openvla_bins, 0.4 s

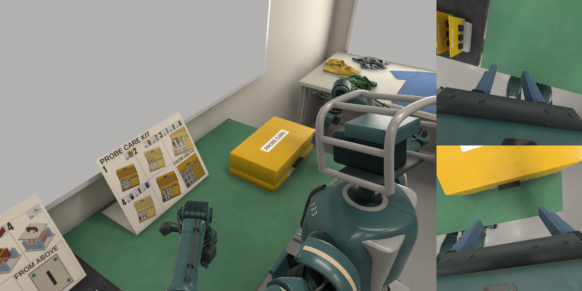R 402 -45 1379, -17 73 66, 58 -46 67, 109. L -52 328 912, -1 83 56, 52 -48 71, 49. Base. Camera 1753, 0 -83 -56

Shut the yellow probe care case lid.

128 127 127 128 128 128 254 128 128 128 128 128 128 113 128 128 128
